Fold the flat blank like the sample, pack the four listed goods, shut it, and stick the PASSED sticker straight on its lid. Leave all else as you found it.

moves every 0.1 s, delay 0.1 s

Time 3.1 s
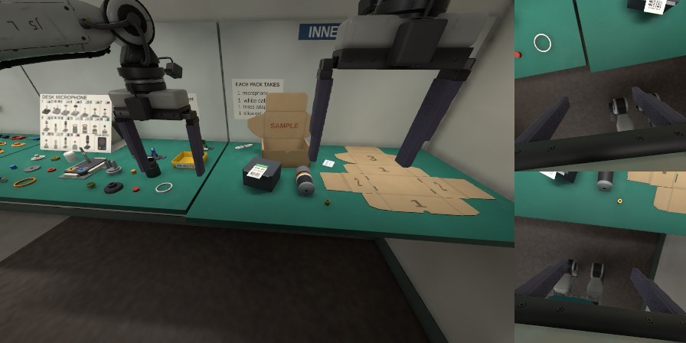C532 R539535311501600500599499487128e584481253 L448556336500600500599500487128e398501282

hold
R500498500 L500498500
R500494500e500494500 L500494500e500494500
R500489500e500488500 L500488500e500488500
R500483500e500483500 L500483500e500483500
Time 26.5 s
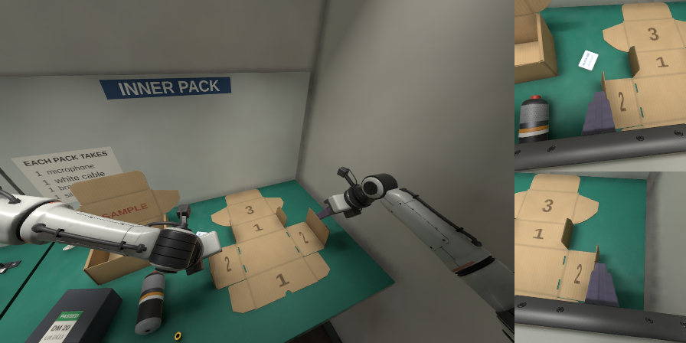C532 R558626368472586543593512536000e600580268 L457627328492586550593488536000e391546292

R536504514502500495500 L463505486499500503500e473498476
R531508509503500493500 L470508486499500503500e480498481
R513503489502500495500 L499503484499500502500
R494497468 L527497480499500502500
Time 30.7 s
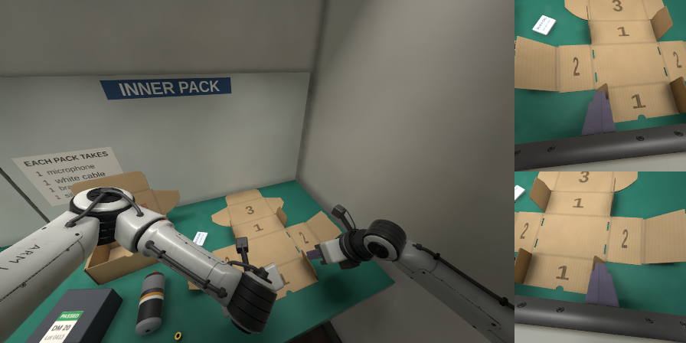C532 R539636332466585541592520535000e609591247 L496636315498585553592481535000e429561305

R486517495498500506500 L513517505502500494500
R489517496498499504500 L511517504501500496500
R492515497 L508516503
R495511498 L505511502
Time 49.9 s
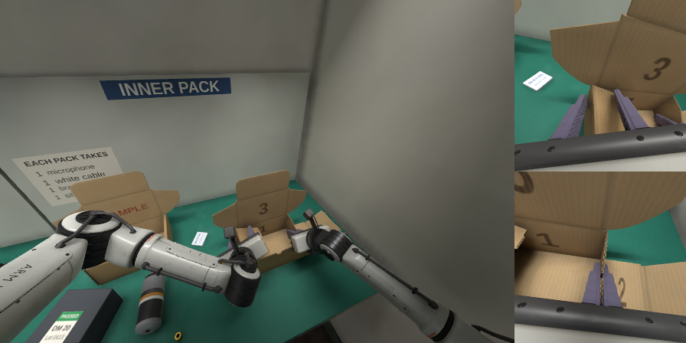C532 R530645365473567569593500536003e593597257 L485630349488554583589468534056e423571301

L500512500496500510500
L499512500496500510489
L497512499495500510500
L497513499495501510490
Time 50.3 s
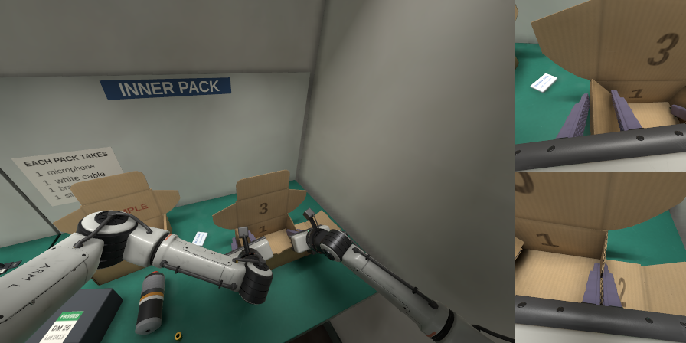C532 R530645365473567569593500536003e594597258 L484635349479556580592484536041e429572302

L495514499495500511490
L495514498496500509490
L491514498498500505487e501503499
L491513499499500501490e497500500
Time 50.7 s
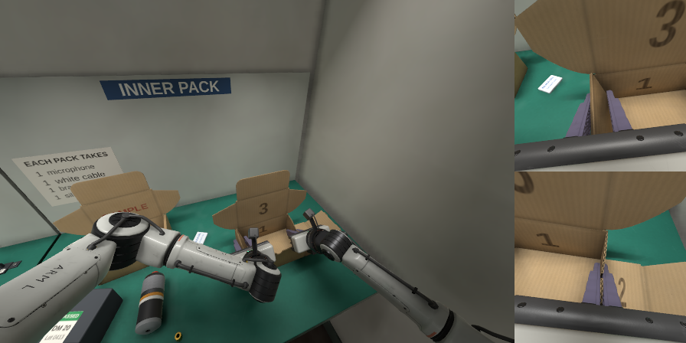C532 R530645365473567569593500536003e593597258 L482640349470556577593500536021e433573302

L493509500499500500490e496502499
L496504500499500500485e496501499
hold
L498504501
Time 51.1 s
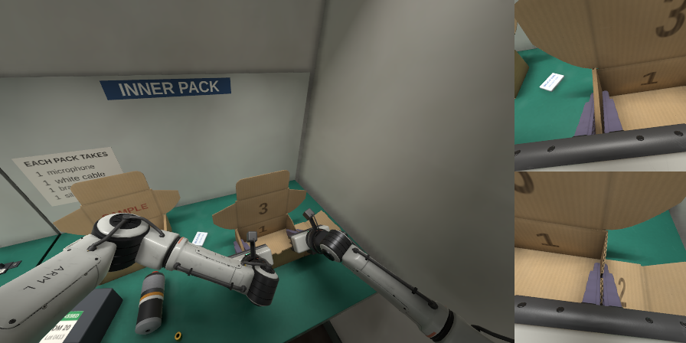C532 R530645365473567569593500536003e593597258 L481642348470557577593500536009e432573302

hold
hold
hold
hold
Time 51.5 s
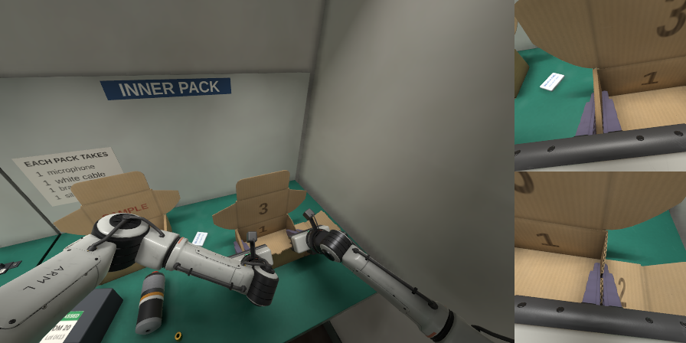C532 R530645365473567569593500536003e593597258 L481642348470557577593500536009e432573302

hold
R500502501499500499522
hold
hold
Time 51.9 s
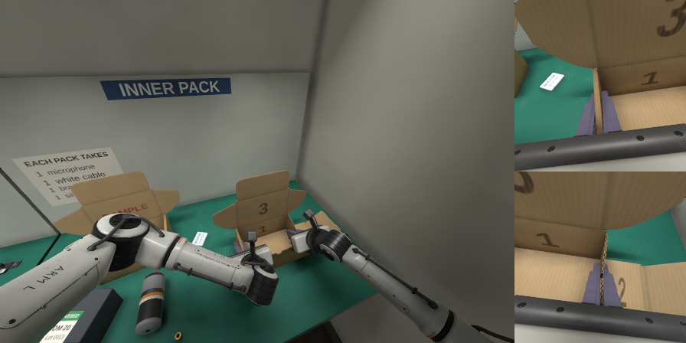C532 R530645365473567569593500536002e593597258 L481642348470557577593500536008e432573302

hold
hold
R499502502
R500498501
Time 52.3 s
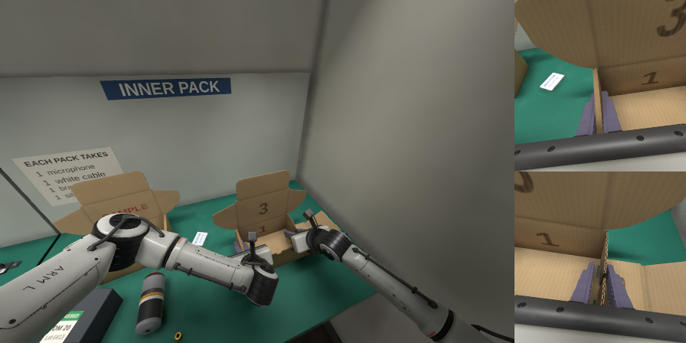C532 R530645364473568569593500536025e593597258 L481642348470557577593500536008e432573302

R501479498
R502457494499500499500
R503448491497500499500
R501451491495500499493
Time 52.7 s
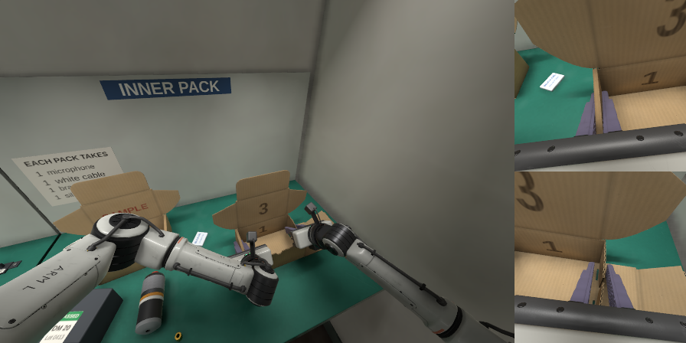C532 R531636363474568568593499536025e596595258 L481642348470557577593500536008e432573302

R492465492491499500500
R482481491486498500486
R476492491482497500500
R474496491481497501494
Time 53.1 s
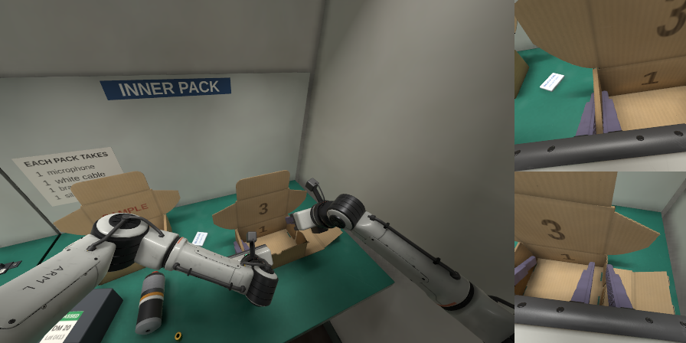C532 R528620359473577558593504537013e595587266 L481642348471557577593500536008e432573302

R474497491481497501500
R473498491482497501495
R466500489484497501500
R459502487485497501500
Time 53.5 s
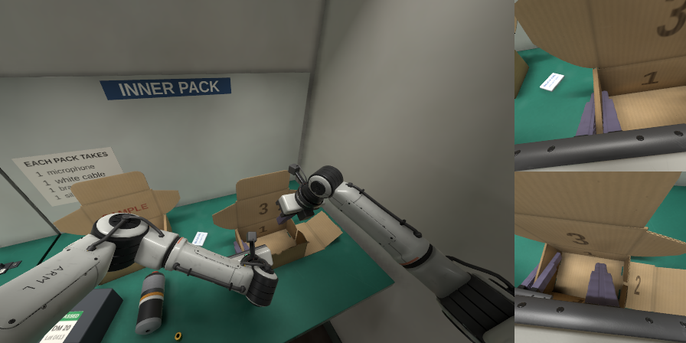C532 R516619354470590533591516539000e583581278 L481642348471557577594500535008e432573302

R453503486486498501500
R450505485488498501500
R449506485488498500500
R453505486489498500500
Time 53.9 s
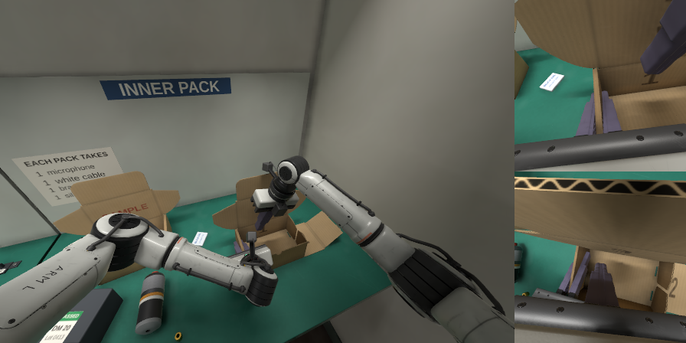C532 R493620347468594509589526538000e559574286 L481642348471557577594500535008e432573302

R471505491494499501500
R492507498
R501507501
R501508502
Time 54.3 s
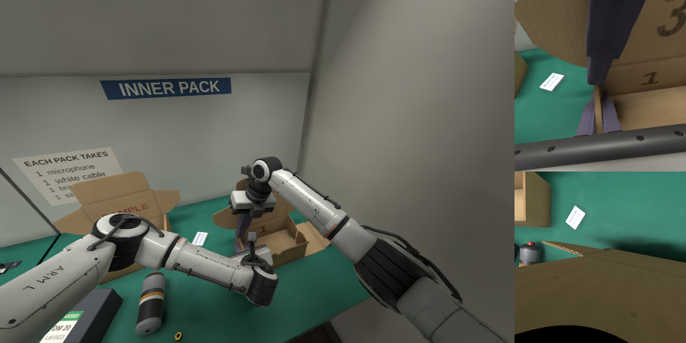C532 R483623343468595501588530537000e552573286 L481642348471557577594500535008e432573302

R500509501
R500511500
R501513501
R501518501
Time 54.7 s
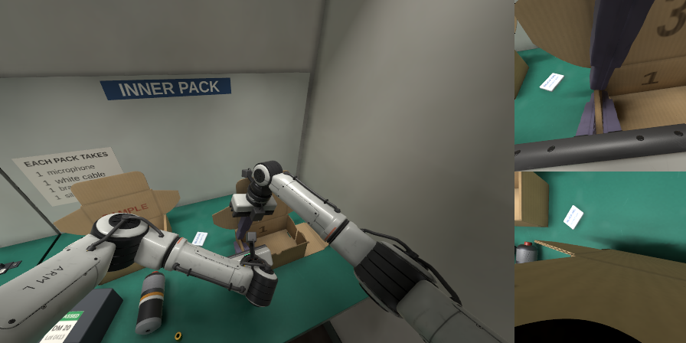C532 R483625344467594501588530537000e552574286 L481642348471557577594500535008e432573302

R501523501
R501527501
R501528501499501498500
hold
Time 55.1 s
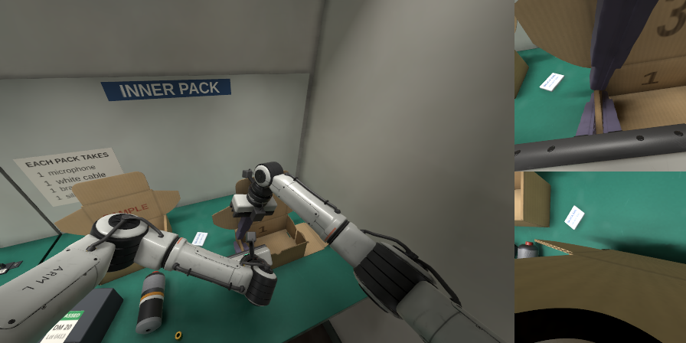C532 R482625344466594501587531537000e552575287 L480642349471557577594500535008e431573303

hold
hold
R502528501 L499503501499499500505
hold
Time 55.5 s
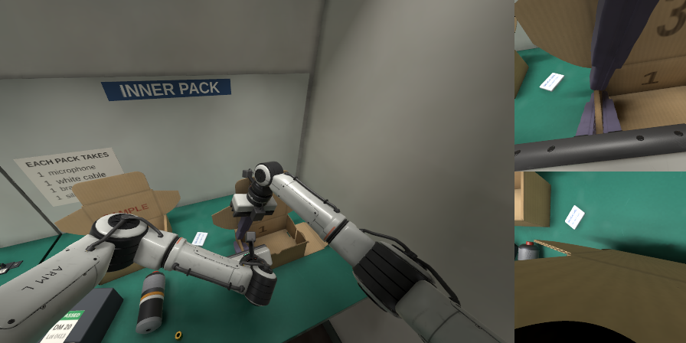C532 R482625344466594500587532537000e551574287 L480642349471557577594500535008e431573303

hold
hold
L499503502499500501505
L499502502
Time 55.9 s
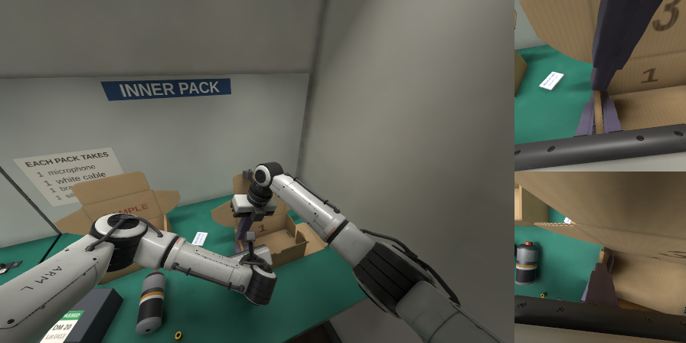C532 R482626344466594500587532537000e552574286 L480642349471558577593500536009e431573302

hold
hold
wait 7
R501505501e503499501 L499502502500499500490
R504487501501501498510
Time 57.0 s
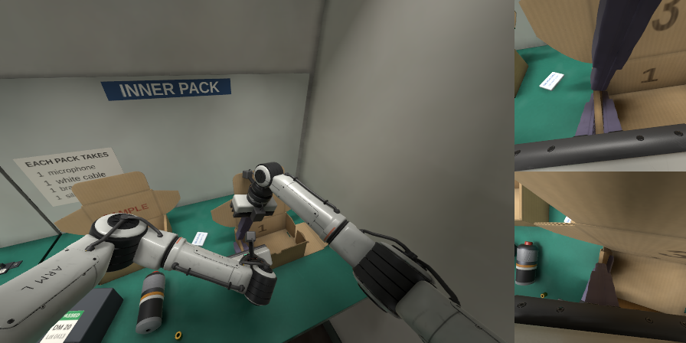C532 R483626344466594501588531537000e552574287 L480642349471558577594500535009e431574302

R517481500504501498507
R530485500507501498516
R530495502511502498500
R522501504515502498518
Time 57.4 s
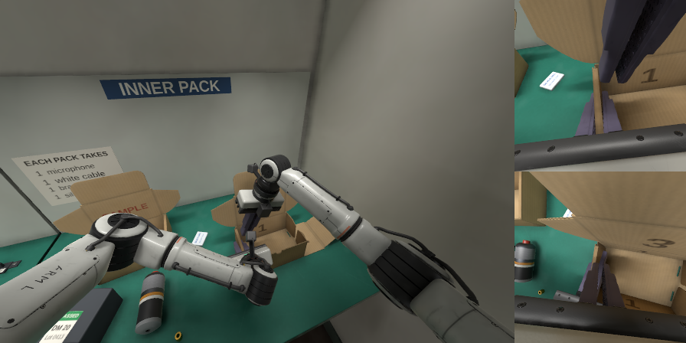C532 R492619344469595508589526537010e564576285 L481642348471558576593500536009e431573302

R517503504517502497500
R516502505517503497536
R516502505517503497500
R517503505516503497510
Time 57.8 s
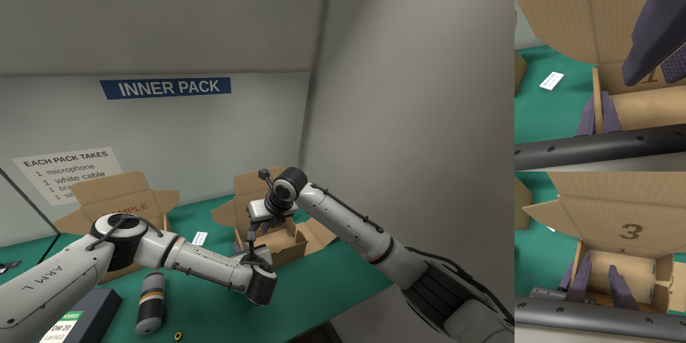C532 R499620345473591531591514538040e574581280 L481642348471558576593500536009e432573302

R520503506515502497500
R524503508514502497500
R534503513508501498500e527500488
R543502517503500498500e529493490
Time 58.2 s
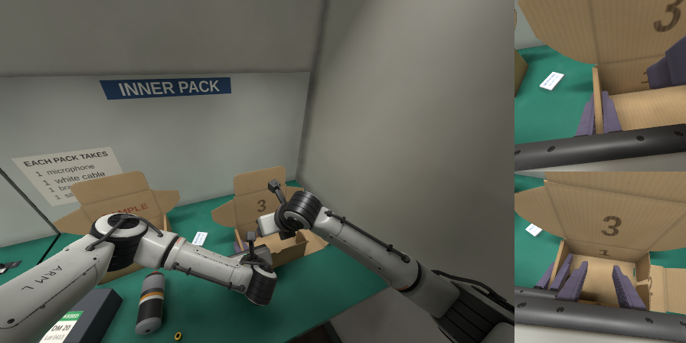C532 R509621348479581554593500536050e587585273 L481642348471558576593500536009e432573302

R548502519501500498500
R548502519500500498500
R548502519
R548502519500501498500
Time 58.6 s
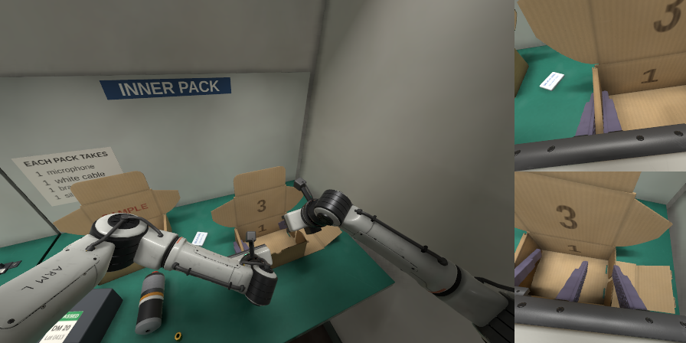C532 R528621356481581555593497536050e596583270 L481642348471558576593500536009e432573302

R548502518
R548502518500500498500
R548503519
R546506519500500498500
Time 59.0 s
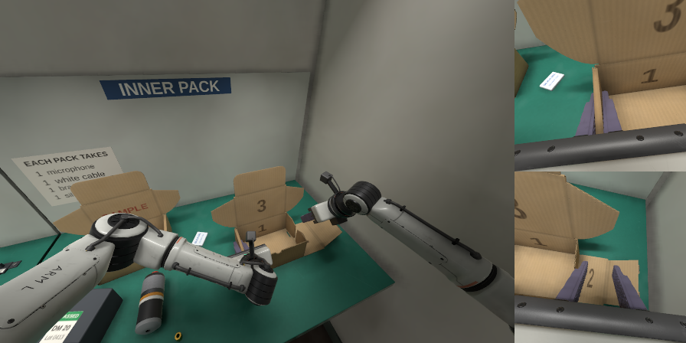C532 R552622365483582555593494536050e605578265 L481642348471558576593500536009e432573302

R539520515
R531534511
R519539507e499508495
R506534503
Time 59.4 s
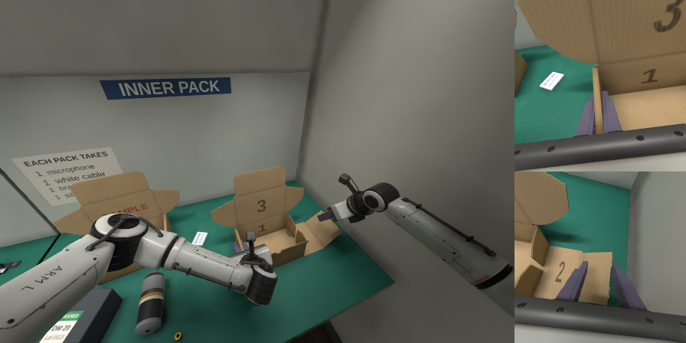C532 R567631371485582555593493536050e606579264 L481642348471557576593500536009e432573302

R493521497
R484505494501500499491
R478494492502500497500
R473490490502500495481
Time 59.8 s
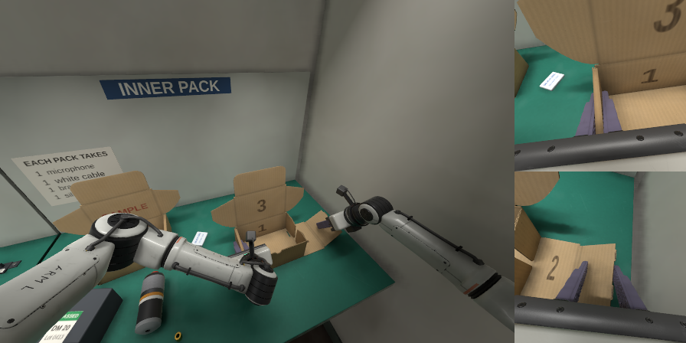C532 R565638370486581557593491536052e605582263 L480642348471557576593500536009e431573302

R466492487500499495500
R470494487500500495500 L501502501500500500500
R482499492500500497500
R494502497
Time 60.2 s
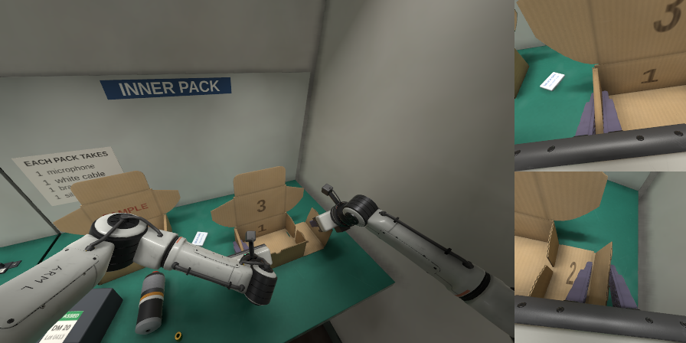C532 R554633366493580559592482535033e602583265 L480642348471558576593500536009e432573302

R499502499
R500502499499500501467
hold
R500502500500500500500
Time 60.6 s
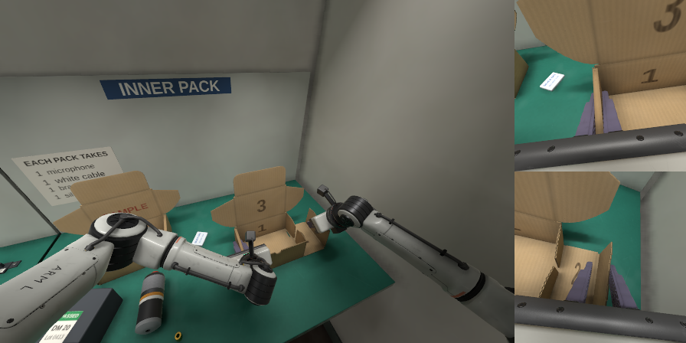C532 R554633366493581559592483535033e602583265 L480642348471558576593500536009e431573302

hold
hold
R502503500
hold
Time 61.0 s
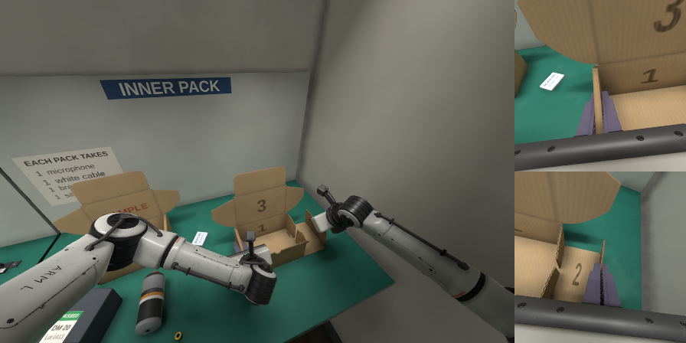C532 R553632366493581559592483535002e602583265 L480642348471557577593500536009e431573302

hold
R499494499501500496500
R497484498502500493500
R493478497502499492500
R490477496502499492500
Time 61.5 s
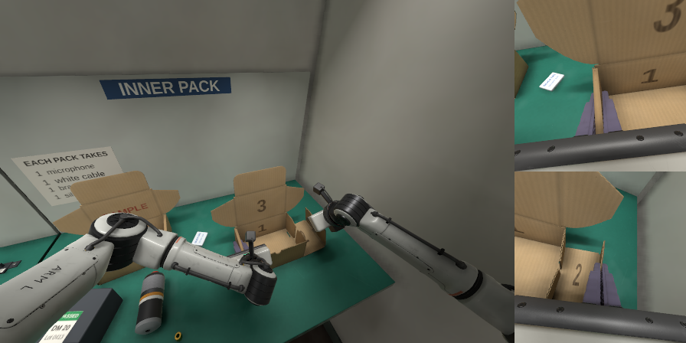C532 R552628365498579561591476534002e601582266 L480642348471557577594500535009e431573302

R486478494503499492500
R482479493503499492500
R478481492503499492500
R474483491503499491500
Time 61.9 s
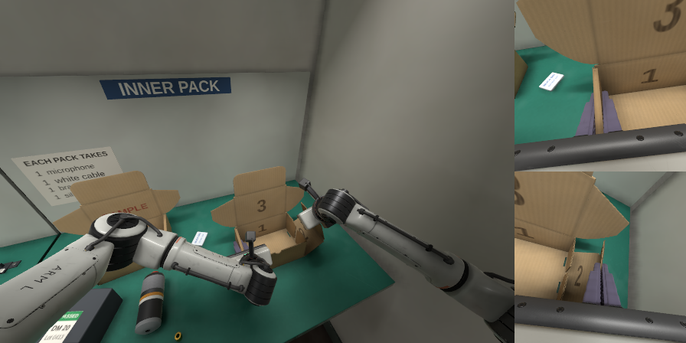C532 R545618362508576565587463532002e597580270 L481642348471557577594500535009e431573302

R472486490503499491500
R471490489502499492500e478495514
R469494488502499492500
R470498489502499492500
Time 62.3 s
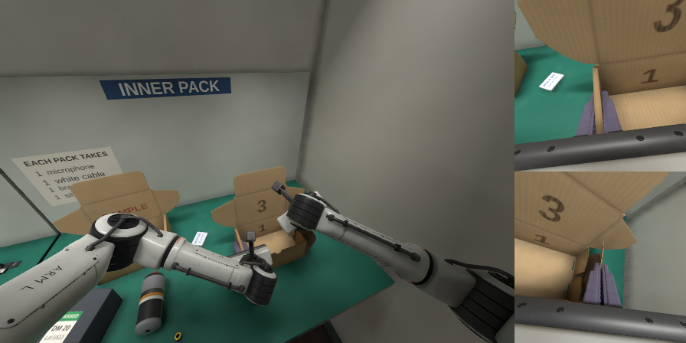C532 R531612357521569569580447529002e584579278 L481642348471557577594500535009e431573302

R481501493501499496500
R497501499499498501528
R517500506498497511500
R531498512497496520500
